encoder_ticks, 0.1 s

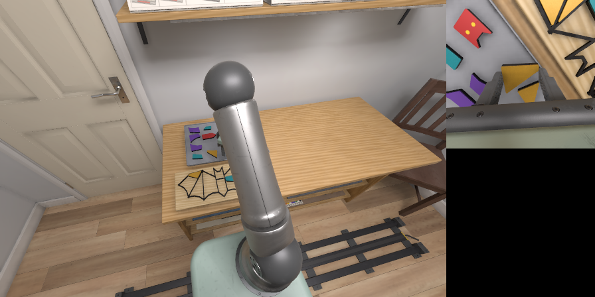R joints -14 38 -20 108 20 37 108, 537 -12 61, 0 0 -100, -81 58 0, 55. Torso joints 479. Base. Head -14 50. Camera 7 132 726, 62 -15 -77, -23 -97 0
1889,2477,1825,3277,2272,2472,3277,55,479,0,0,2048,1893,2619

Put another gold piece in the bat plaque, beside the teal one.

1845,2449,1782,3349,2314,2449,3453,45,479,0,0,2048,1893,2619
